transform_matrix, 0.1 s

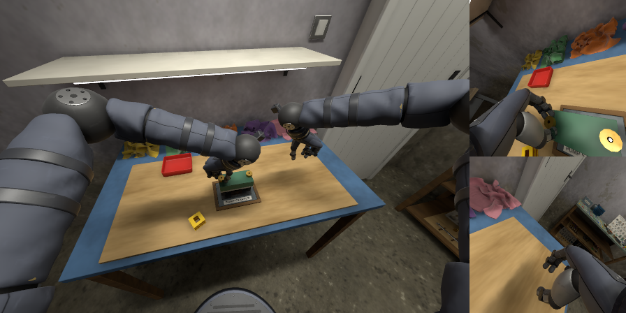R 566 -267 147, 0 0 -100, 33 -94 0, 36, tips 15 22 124, 24 72 125, 6 72 125, -10 40 66, -21 39 60. L 493 31 118, 0 0 -100, -64 -77 0, 19, tips 14 -28 124, 24 -61 125, 6 -65 125, -10 -43 56, -22 -42 51. Base. Head -2 43. Camera 134 -4 557, 73 -2 -69, -3 -100 0
right matrix: 0.945 0.327 0.000 0.566 0.327 -0.945 0.002 -0.267 0.000 -0.002 -1.000 0.147; gripper: 0.036; thumb: 0.015 0.022 0.124; index: 0.024 0.072 0.125; middle: 0.006 0.072 0.125; ring: -0.010 0.040 0.066; little: -0.021 0.039 0.060
left matrix: 0.769 -0.640 -0.003 0.493 -0.640 -0.769 -0.004 0.031 0.000 0.005 -1.000 0.118; gripper: 0.019; thumb: 0.014 -0.028 0.124; index: 0.024 -0.061 0.125; middle: 0.006 -0.065 0.125; ring: -0.010 -0.043 0.056; little: -0.022 -0.042 0.051
base: 0.000 0.000 0.000
head: -0.034 0.755

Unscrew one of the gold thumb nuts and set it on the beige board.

right matrix: 0.945 0.327 0.002 0.565 0.327 -0.945 0.001 -0.266 0.002 0.000 -1.000 0.148; index: 0.024 0.073 0.125; middle: 0.006 0.071 0.125; little: -0.021 0.039 0.059
left matrix: 0.418 -0.908 -0.005 0.491 -0.908 -0.418 -0.002 0.033 0.000 0.005 -1.000 0.118; gripper: 0.025; thumb: 0.013 -0.025 0.124; index: 0.024 -0.065 0.125; middle: 0.006 -0.069 0.125
